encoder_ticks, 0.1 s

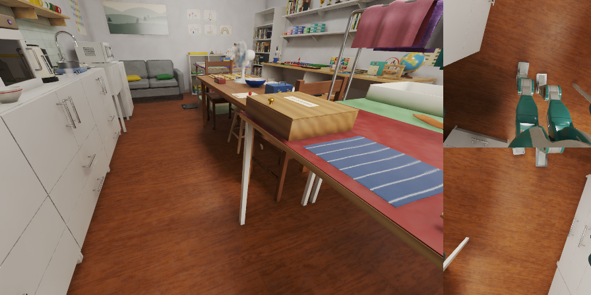R joints 104 59 -50 113 116 -110 -6, 350 -130 1166, 0 0 -100, 0 100 0, 126, tips 0 -75 146, 12 74 147, -12 74 147. L joints 108 67 -60 116 -62 103 -11, 351 152 1152, 0 0 -100, 0 -100 0, 126, tips 0 75 145, 12 -74 147, -12 -74 147. Torso joints 478. Base. Head -34 29. Camera 184 -51 1059, 72 -49 -48, -56 -83 0
3227,2721,1475,3337,3366,800,1984,126,0,-75,146,12,74,147,-12,74,147,3277,2806,1362,3367,1340,3218,1919,126,0,75,145,12,-74,147,-12,-74,147,478,0,0,2048,1658,2374

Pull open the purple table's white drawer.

3227,2723,1476,3340,3368,800,1984,126,0,-75,146,12,74,147,-12,74,147,3278,2806,1363,3370,1340,3217,1922,126,0,75,145,12,-74,147,-12,-74,147,479,45,-3,1993,1658,2374
